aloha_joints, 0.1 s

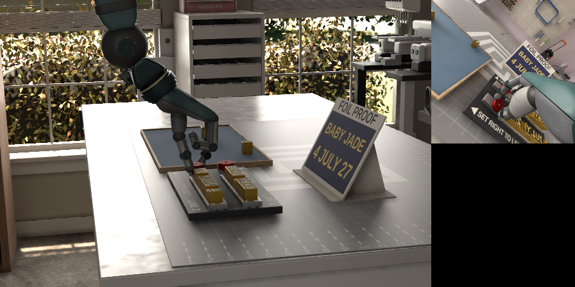R joints 90 71 98 -26 0, 79 -549 46, 0 0 -100, 1 -100 0, 1, tips 2 35 124, 29 60 125, 7 43 70. Torso joints 969. Base. Camera -1122 -360 348, 96 -18 -22, -19 -98 -2
[1.563, 1.245, 1.713, -0.462, -0.001, 0.01, 0.002, 0.035, 0.124, 0.029, 0.060, 0.125, 0.007, 0.043, 0.070, 0.969, 0.000, 0.000, 0.000]

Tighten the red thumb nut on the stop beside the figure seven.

[1.563, 1.245, 1.712, -0.462, -0.001, 0.00, 0.014, 0.044, 0.123, 0.023, 0.051, 0.122, 0.007, 0.043, 0.070, 0.969, 0.000, 0.000, 0.000]
